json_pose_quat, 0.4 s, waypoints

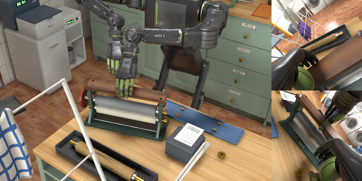R 436 -105 172, 0 -1 -100, 88 47 0, 42, tips 15 18 124, 21 75 125, 4 75 125, -12 76 122, -28 78 109. L 579 -9 187, 0 3 -100, -99 -16 0, 69, tips 15 -5 124, 21 -89 126, 5 -89 126, -13 -89 121, -28 -90 109. Base. Camera 1578 539 1011, -72 -36 -59, -44 90 0
{"right": {"position": [0.436, -0.105, 0.172], "rotation": [0.002, 0.516, 0.857, -0.002], "gripper": 0.042, "thumb": [0.015, 0.018, 0.124], "index": [0.021, 0.075, 0.125], "middle": [0.004, 0.075, 0.125], "ring": [-0.012, 0.076, 0.122], "little": [-0.028, 0.078, 0.109]}, "left": {"position": [0.579, -0.009, 0.187], "rotation": [0.009, -0.761, 0.649, 0.009], "gripper": 0.069, "thumb": [0.015, -0.005, 0.124], "index": [0.021, -0.089, 0.126], "middle": [0.005, -0.089, 0.126], "ring": [-0.013, -0.089, 0.121], "little": [-0.028, -0.090, 0.109]}, "base": [0.000, 0.000, 0.000]}

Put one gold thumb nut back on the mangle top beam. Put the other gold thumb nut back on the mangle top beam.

{"right": {"position": [0.442, -0.120, 0.143], "rotation": [0.001, 0.582, 0.813, 0.000], "thumb": [0.015, 0.019, 0.124]}, "left": {"position": [0.580, 0.000, 0.238], "rotation": [0.009, -0.760, 0.650, 0.007], "gripper": 0.055, "thumb": [0.015, -0.015, 0.124], "index": [0.021, -0.081, 0.126], "middle": [0.004, -0.080, 0.126], "ring": [-0.013, -0.080, 0.121], "little": [-0.028, -0.081, 0.110]}}
